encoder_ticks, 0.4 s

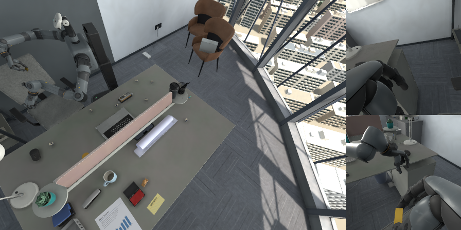R joints 71 54 -46 91 120 -82 6, 545 -61 271, -56 19 -81, 49 86 -14, 12, tips 17 26 124, 25 64 125, 6 45 64, -14 43 57. L joints 31 57 -34 116 29 -90 98, 612 257 136, 17 -22 -96, -70 -72 4, 29, tips 17 -15 123, 26 -77 125, 6 -44 74, -13 -40 66. Torso joints 566. Base. Camera 63 1493 1358, -34 -38 -86, -84 54 10
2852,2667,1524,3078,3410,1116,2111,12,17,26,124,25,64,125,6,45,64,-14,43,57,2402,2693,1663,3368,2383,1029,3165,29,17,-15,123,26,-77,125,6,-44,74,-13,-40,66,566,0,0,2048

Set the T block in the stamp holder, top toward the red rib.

2854,2665,1523,3076,3409,1116,2111,0,20,43,119,24,49,119,6,45,64,-13,43,57,2402,2693,1663,3368,2383,1030,3165,29,17,-15,123,26,-77,125,6,-44,75,-13,-40,67,566,0,0,2052
